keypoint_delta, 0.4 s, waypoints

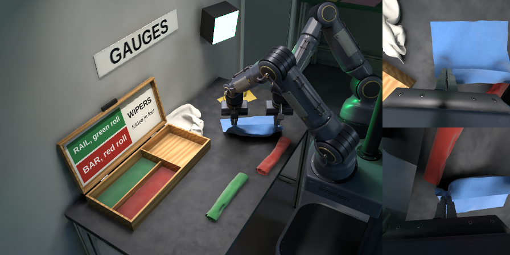R 310 969 1245, 2 97 26, -100 0 7, 2. L 125 967 1259, 2 97 25, 100 0 -7, 2. Base. Camera 1068, -4 62 79, 100 7 0

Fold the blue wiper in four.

R500499504494501500503501499 L499499504495499500504499499 B500500500
